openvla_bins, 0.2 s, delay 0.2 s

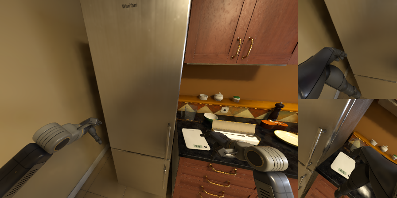R 309 247 525, -13 71 69, 0 -69 72, 96, tips 15 -12 123, 21 106 124, 4 106 125, -13 107 122, -28 104 102. L -262 174 527, 26 65 71, 37 61 -70, 96, tips 15 12 123, 21 -106 124, 4 -106 125, -13 -107 121, -28 -104 102. Base. Head -13 23. Camera 809, 0 -92 -40

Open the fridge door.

128 128 128 128 128 128 255 128 128 128 128 128 128 128 128 128 128 128 128 128 128 128 159 117 147 140 131 98 255 128 128 128 128 128 128 128 128 128 128 128 128 128 128 128 128 128 128 128 128
